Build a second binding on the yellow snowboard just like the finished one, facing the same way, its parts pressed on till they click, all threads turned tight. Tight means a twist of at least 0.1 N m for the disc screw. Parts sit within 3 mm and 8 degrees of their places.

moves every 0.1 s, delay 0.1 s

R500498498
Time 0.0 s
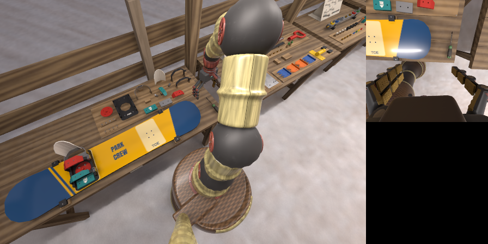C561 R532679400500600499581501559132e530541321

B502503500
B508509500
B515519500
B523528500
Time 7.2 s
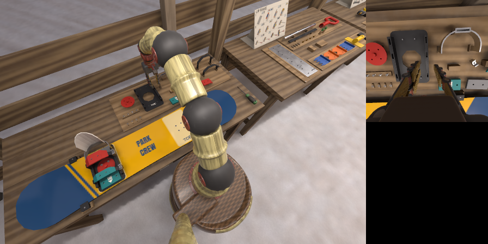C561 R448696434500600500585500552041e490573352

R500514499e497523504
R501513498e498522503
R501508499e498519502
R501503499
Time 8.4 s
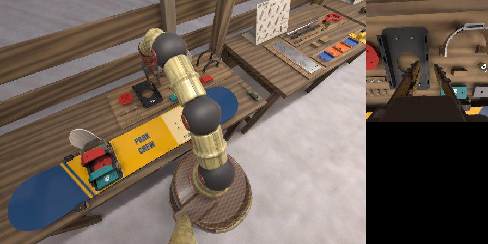C561 R448700434500600500585500552041e489575353

R501515500
R501512499
R501506499
hold
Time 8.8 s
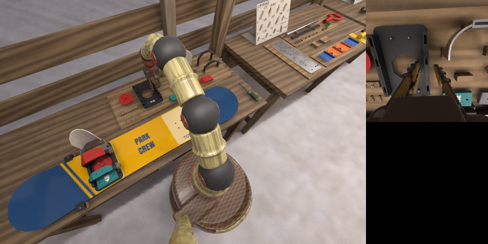C561 R448707435500600500585500552041e489579355

hold
R500498499500500499460
hold
hold
hold
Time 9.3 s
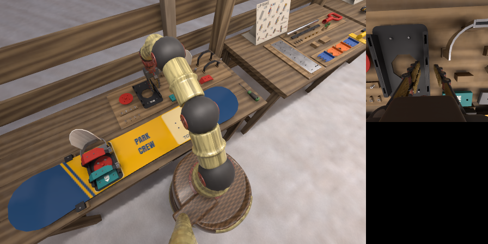C561 R448707435501600500585500552040e488580356

hold
hold
hold
hold
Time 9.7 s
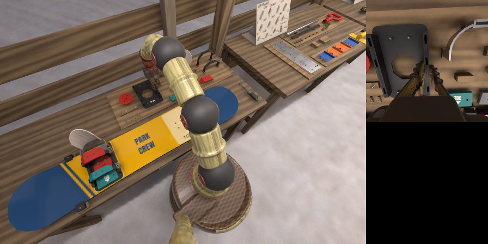C561 R448707435501600500585500552014e488580355

hold
hold
R501497499
R501489499
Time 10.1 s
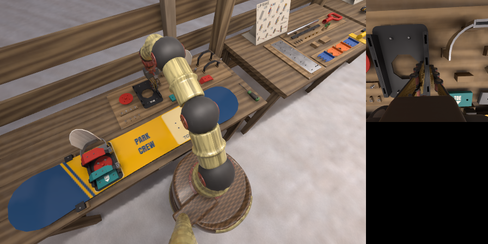C561 R448707435501600500585499552014e488580356

R501481499
R500482499
R500490499500500501500
hold
